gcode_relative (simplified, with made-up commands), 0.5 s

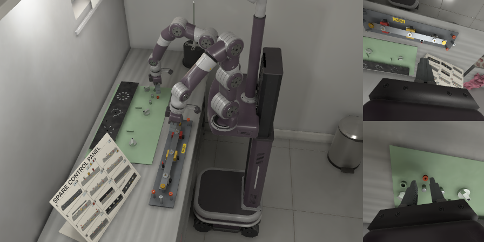R 484 -243 889, -1 0 -100, -32 95 0, 33. L 288 331 1143, 22 0 -98, 0 100 0, 0. Base. Camera 46 1475 2309, 12 -71 -69, -99 -14 -3

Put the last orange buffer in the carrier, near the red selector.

T1 G91 G1 X2.7 Y6.2 Z-28.1
T2 G91 G1 X0.3 Y0.1 Z-0.1
